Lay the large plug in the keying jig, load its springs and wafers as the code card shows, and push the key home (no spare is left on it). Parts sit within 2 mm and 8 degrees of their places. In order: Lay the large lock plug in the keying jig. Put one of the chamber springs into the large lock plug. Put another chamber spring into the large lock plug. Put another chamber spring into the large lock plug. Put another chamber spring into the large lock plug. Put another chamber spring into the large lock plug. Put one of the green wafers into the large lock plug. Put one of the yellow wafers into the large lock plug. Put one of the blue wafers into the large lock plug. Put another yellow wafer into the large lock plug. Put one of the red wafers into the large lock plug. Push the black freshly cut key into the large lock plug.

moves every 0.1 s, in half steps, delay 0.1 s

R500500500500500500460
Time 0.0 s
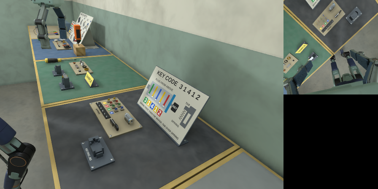C529 R429539403500600500503500400138e350435384

R507502499500504500460
R517504495500512500460
R533506491500518500460
R546510487500524500460
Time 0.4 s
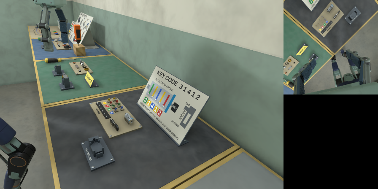C529 R431540402500600500497500400109e352436384

R561516483500526500460
R577520480500528500460
R587526479500528500461
R590528476499528499500
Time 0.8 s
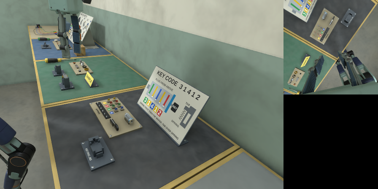C529 R446544399499600500477500403051e364440386

R590530476500526497500
R591534474500526497500
R591538474500528497500
R588542477500528497500
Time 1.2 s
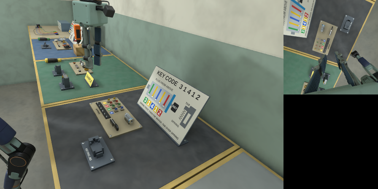C529 R466551393499600500457499410034e382450388

R586544477500526497500
R583550477500526497500
R581558478500528497500
R576564481499528499500
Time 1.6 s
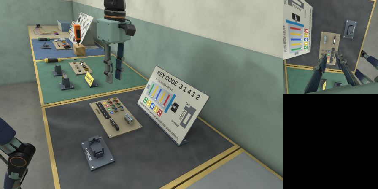C529 R484561388499600500439500420034e399464388

R566568485500528497500
R551570487500528497500
R536564491500526497500
R521554496500524497500
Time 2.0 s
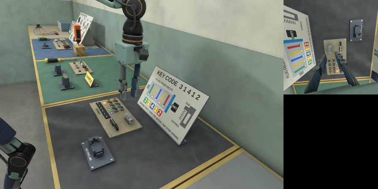C529 R497576385499600500424499435034e412484387

R511540498500522497500
R504528499501518499500
R501514501500510500500
R500504500
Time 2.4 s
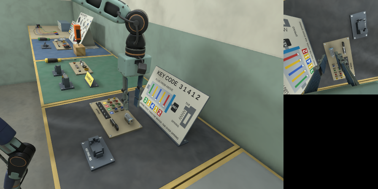C529 R499584384500600500415500447034e415491387

hold
hold
hold
R497506500
R494514500500502500500
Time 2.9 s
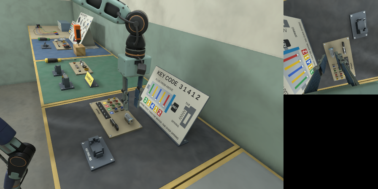C529 R499584384500600500415500448034e415491387

R493524501
R493532501
R496530501
R499526501
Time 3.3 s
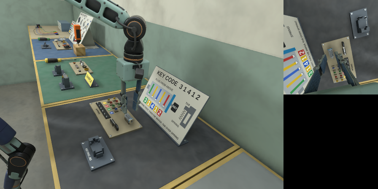C529 R498589384500600500414500448034e415492387

R500522500
R500522500
R500520500
R500518500
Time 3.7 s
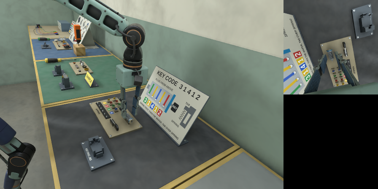C529 R498594384500600500414500448034e416494387

R500516500
R500512500
R500508500
R501506499
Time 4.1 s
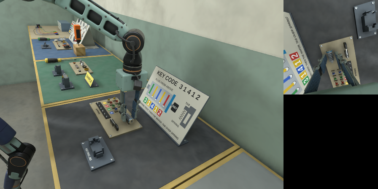C529 R498598385500600500414500448034e416496387

hold
hold
hold
R500500500500500500466
hold
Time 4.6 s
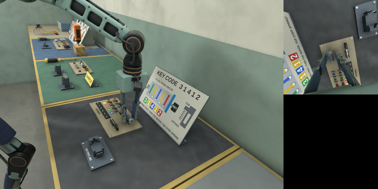C529 R498598384500600500414500448034e417496387

hold
hold
hold
hold
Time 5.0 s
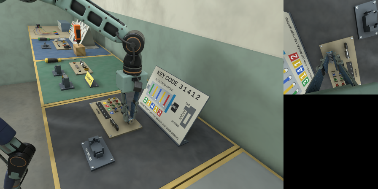C529 R498598384500600500414500448019e417496387

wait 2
R500496500
R500490500
R500484500
R499478499
R496474493
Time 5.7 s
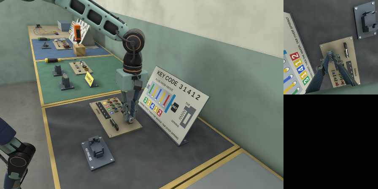C529 R498597384500600500414500448019e416495387

R491472484
R481474468
R475476453
R467480438
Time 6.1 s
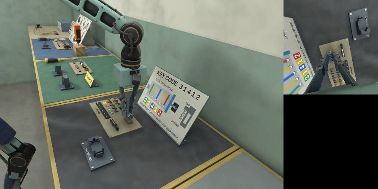C529 R496591381500600500414500448019e414489386

R460482428
R456486424
R457490425
R458496427
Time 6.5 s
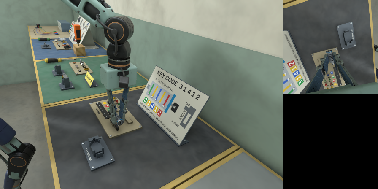C529 R487587366500600500414500448019e410479379

R458500427
R464502438
R470506448
R480510464
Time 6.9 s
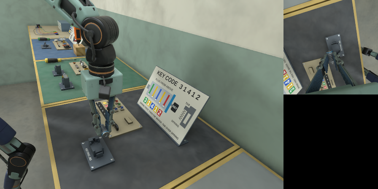C529 R479587350500600500415500448019e406474372

R487514477
R493512490
R499512499
R500510500500502500500
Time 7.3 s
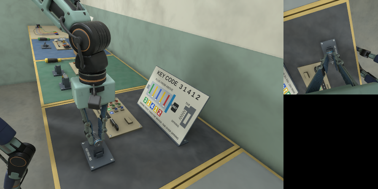C529 R475590345500600500414500448019e405473369

R500508500
hold
hold
hold
